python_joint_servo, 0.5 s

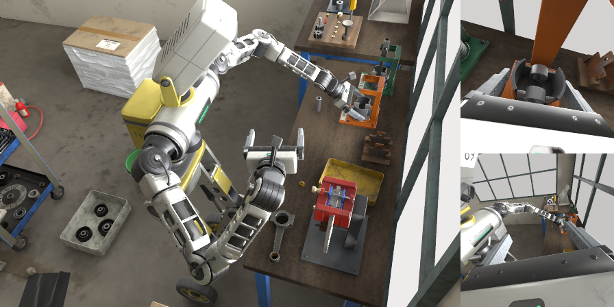R joints 56 35 -13 108 -54 83 -33, 362 -96 1250, -18 97 -18, 98 19 9, 110. L joints 35 70 -62 76 46 -9 -144, 554 499 827, 82 2 -57, 2 -100 0, 106. Torso joints 418. Base. Camera 550 -742 1989, -29 58 -76, 94 34 -10
right.servo_j([0.973, 0.610, -0.223, 1.891, -0.942, 1.449, -0.577])
right.gripper.move(0.110)
left.servo_j([0.618, 1.216, -1.075, 1.327, 0.796, -0.158, -2.519])
left.gripper.move(0.106)
torso.move(0.418)
base.move(0.000, 0.000, 0.000)

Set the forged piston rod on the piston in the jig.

left.servo_j([0.308, 1.372, -0.793, 1.566, 0.554, -0.209, -2.236])
